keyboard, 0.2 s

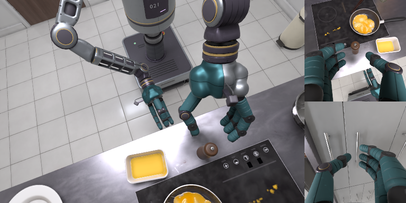R -15 997 254, 40 21 -89, -8 98 19, 29, tips 0 -30 232, 37 27 235, 0 27 235, -37 27 235. L 141 579 126, 3 81 -59, -100 0 -5, 78, tips 0 55 232, 37 -52 235, 0 -52 235, -37 -52 235. Camera 1223, -9 93 36, 100 9 0

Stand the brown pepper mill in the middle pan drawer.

R> d8 f7 s19 x1 L> f23 s16 x10 thumb 0 -2 0 index 0 2 0 middle 0 1 0 ring 0 1 0
